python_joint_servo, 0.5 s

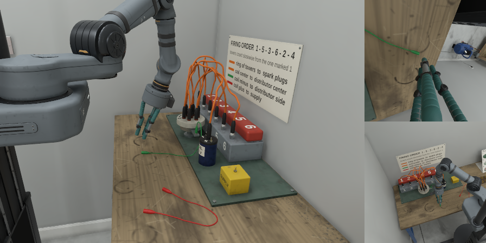R joints -24 -22 55 116 34 30 34, 325 320 91, -34 6 -94, -56 -82 15, 23. Torso joints 941. Base. Camera 237 -613 515, 24 90 -37, 97 -25 3
arm.servo_j([-0.425, -0.389, 0.966, 2.025, 0.592, 0.528, 0.597])
arm.gripper.move(0.023)
torso.move(0.941)
base.move(0.000, 0.000, 0.000)

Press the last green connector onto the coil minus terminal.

arm.servo_j([-0.369, -0.216, 1.279, 1.391, 0.127, 1.299, 0.476])
